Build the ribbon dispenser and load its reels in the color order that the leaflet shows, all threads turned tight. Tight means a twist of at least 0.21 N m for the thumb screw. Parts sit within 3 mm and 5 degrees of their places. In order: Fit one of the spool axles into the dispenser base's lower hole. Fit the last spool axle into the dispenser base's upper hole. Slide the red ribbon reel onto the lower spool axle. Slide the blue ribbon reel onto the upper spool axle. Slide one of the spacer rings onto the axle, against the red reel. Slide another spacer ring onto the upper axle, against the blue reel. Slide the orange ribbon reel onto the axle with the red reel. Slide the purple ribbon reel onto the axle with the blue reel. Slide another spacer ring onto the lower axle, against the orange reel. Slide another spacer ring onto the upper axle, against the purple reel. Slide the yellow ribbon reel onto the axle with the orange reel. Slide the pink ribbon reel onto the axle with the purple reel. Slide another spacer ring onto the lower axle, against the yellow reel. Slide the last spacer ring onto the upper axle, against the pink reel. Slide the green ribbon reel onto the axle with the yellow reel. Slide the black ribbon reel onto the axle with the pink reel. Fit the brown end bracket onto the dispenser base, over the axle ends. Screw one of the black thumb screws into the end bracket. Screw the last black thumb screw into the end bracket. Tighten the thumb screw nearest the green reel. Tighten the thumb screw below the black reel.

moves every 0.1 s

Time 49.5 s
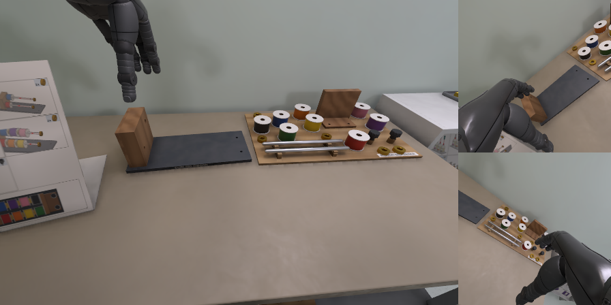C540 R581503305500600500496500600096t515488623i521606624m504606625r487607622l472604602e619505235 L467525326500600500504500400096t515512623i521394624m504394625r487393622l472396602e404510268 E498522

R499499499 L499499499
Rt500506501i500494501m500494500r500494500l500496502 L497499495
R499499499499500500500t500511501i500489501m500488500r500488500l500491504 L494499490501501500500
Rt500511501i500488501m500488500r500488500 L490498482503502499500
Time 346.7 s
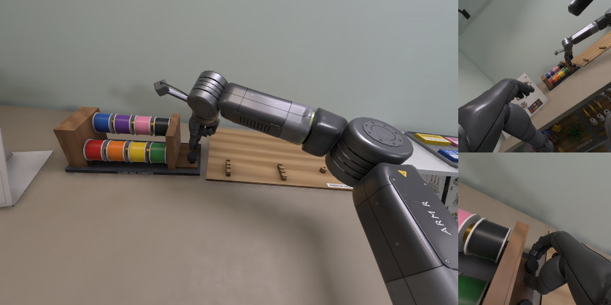C536 R484581374481598501506500600037t514520624i524572625m506573625r490540566l478539559e564541316 L419526206502587550497550413096t515512623i521394624m504394625r487393622l472396602e389567143 E476520

R502498500500489501500
hold
hold
R501500499500499500500t501503500i500497500m500497500
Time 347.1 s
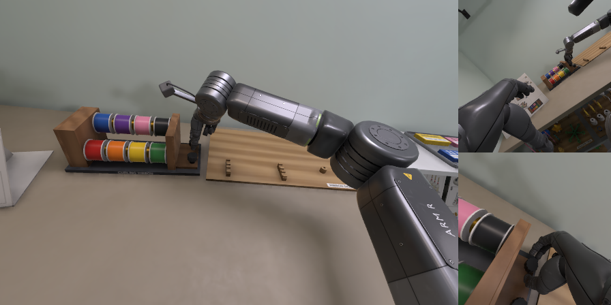C536 R484581374481598499496500600037t514520624i524572625m506573625r490540566l478539559e567542316 L419526206502587550497550413096t515512623i521394624m504394625r487393622l472396602e389567143 E476520

R501501498500498500500t501508500i500492500m500492500
R501500499500498500500t500506500i500495500m500494500
Rt501509498i499496499m500496498r500500499l501500499
Rt500500501i499498500m500498500r499500500l501500500
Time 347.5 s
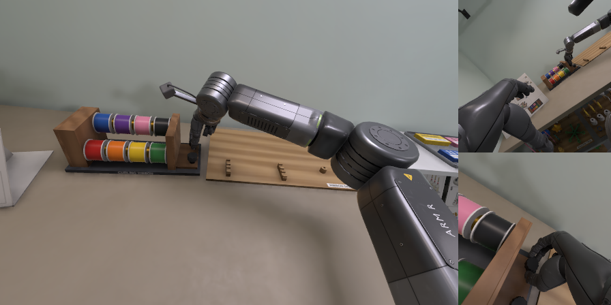C536 R484582374481598499493500600023t515528624i524566625m506566624r490540565l479539559e567542316 L419526206502587550497550413096t515512623i521394624m504394625r487393622l472396602e389567143 E476520

Rt500502500m500499500
Rt501515496i499492498m500493498r500500499l500500499
R502499499500501500500t503528489i498487495m500487494r500500497l500500497
R501499499500508500500t504532486i498484494m499485493
R501498499500515500500r500500497l501501497
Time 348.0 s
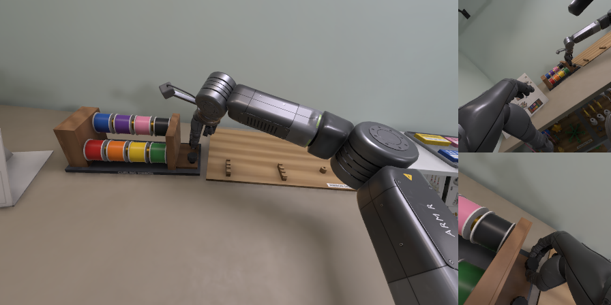C536 R484582374481598500497500600019t515530623i523564625m506564624r490540563l479539557e566542316 L419526206502587550497550413096t515512623i521394624m504394625r487393622l472396602e389567143 E476520

R501498499500519500500t504531487i498483495m499484494r500500497e486492500
R501498499500520500500m500484493l501501498
R501498500500520500500t507530487r500500497l500500498
R501498499500520500500
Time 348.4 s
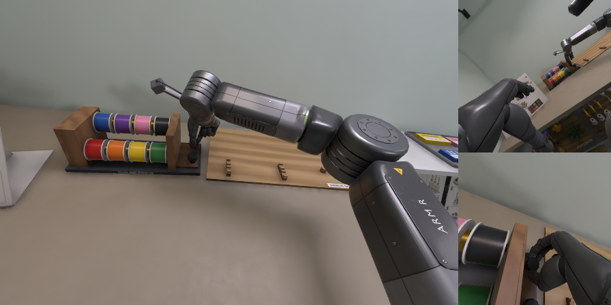C536 R484582374482598505524500597018t509531623i525563625m506565625r490540560l479540554e560539316 L419526206502587550497550413096t515512623i521394624m504394625r487393622l472396602e389567143 E476520

R501498499501520500500t511530487r500501497l500500498
R502498499500520500500t513529488i496486494m499482492l500501498
R502498499500520500500t515528489i496487495r500501498
R502498499500518500500t517527490r500501499l500501499
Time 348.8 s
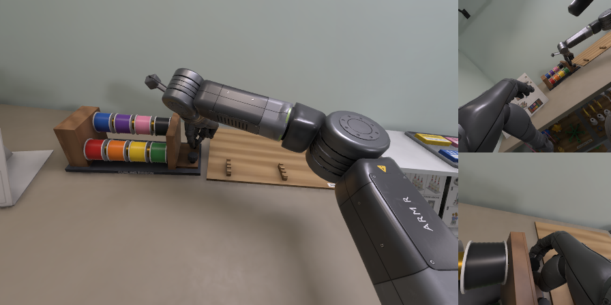C536 R484581374483598510550500587017t505532622i525562625m505566625r490541557l478541552e553539316 L419526206502587550497550413096t515512623i521394624m504394625r487393622l472396602e389567143 E476520

R502498499500512500500t519527490m500483493r500501499l500501499
R503498499500506500500t520526490i497488495r500501499
Rt520526490m500485493r500501499
Rt520525491
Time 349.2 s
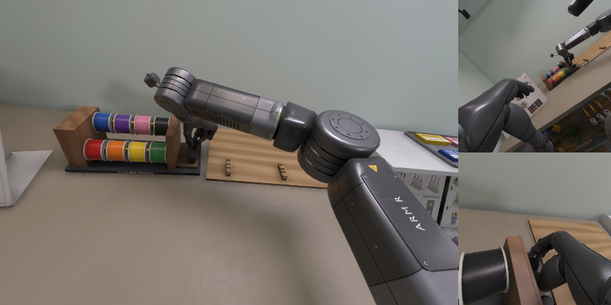C536 R484581374485598511558500581018t508531623i525563625m506564625r490542556l478542551e550539316 L419526206502587550497550413096t515512623i521394624m504394625r487393622l472396602e389567144 E476520

Rt513519494i497490497m500489496
Rt505506499i499497499m500496499
R501498500499501501500t499500500i500501500m500501500
Rt500499500i500501500m500502500e498496499
R500499500500501500500t501499500i500502500m500502500
R500499499501500499500t501498500i500502500m500502500
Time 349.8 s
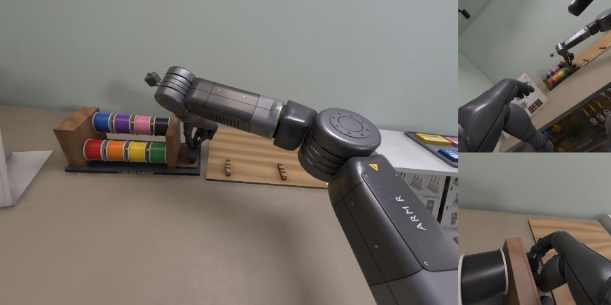C536 R484581374484598511559501581022t506528623i525565625m506566625r490543556l478542551e549538316 L419526206502587550497550413096t515512623i521394624m504394625r487393622l472396602e389567143 E476520

R501498499t502494500i500505500m500505500r500499502l500499501
R502491499t505489501i500510500m500512500
R502482500t506485501i499515500m500516500r500498506l500499504
R503473498t505489501m500510500l501499503
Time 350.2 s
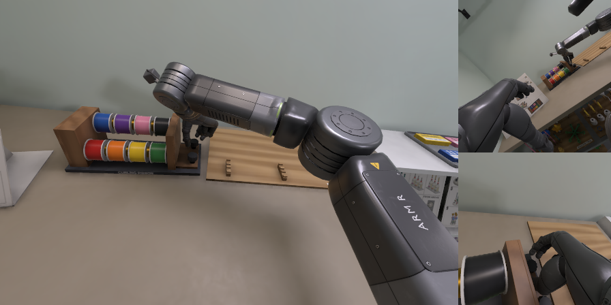C536 R484578374485598511559500581044t511517624i524576625m506578625r490541559l478541552e549536316 L419526206502587550497550413096t515512623i521394624m504394625r487393622l472396602e389567143 E476520

R505467496t503494500l501499506
R512463491r500500502
R519464485t501500500r500500502l500499504
R526465479r500500502l500500502e526480495
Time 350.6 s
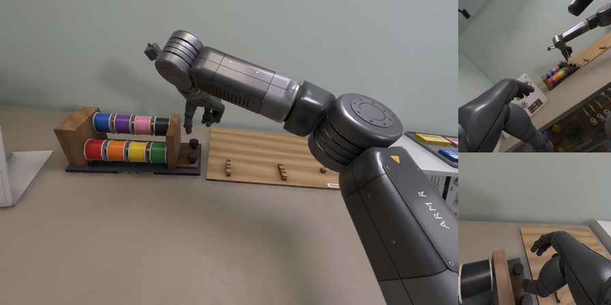C536 R488564371485598512559500581055t514512624i524582625m506582625r490540563l479539558e553530314 L419526206502587550497550413096t515512623i521394624m504394625r487393622l472396602e389567144 E476520

R530466476r500500502
R529471477r500500502e528484493
R526476479e525482491
R520482484e520482490
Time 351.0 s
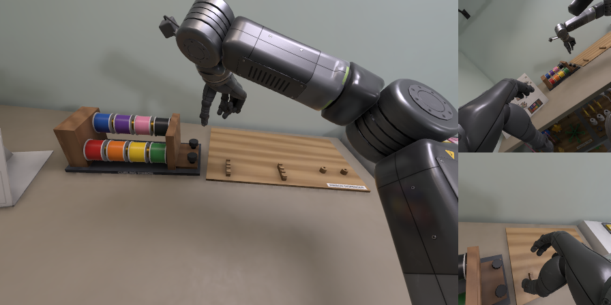C536 R498553362485598512559499581055t514512624i524582625m506582625r490540565l478539559e565523311 L419526206502587550497550413096t515512623i521394624m504394625r487393622l472396602e389567143 E476520

R515487488e513486492
R509493493e508492495
R504496497
hold
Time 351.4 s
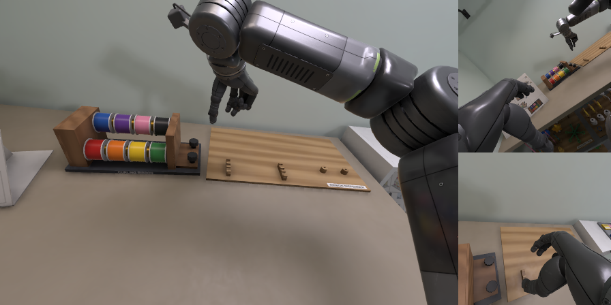C536 R503549358485598512559500581055t514512624i524582625m506582625r490540566l479539559e569519309 L419526206502587550497550413096t515512623i521394624m504394625r487393622l472396602e389567144 E476520

hold
R501499500
hold
hold
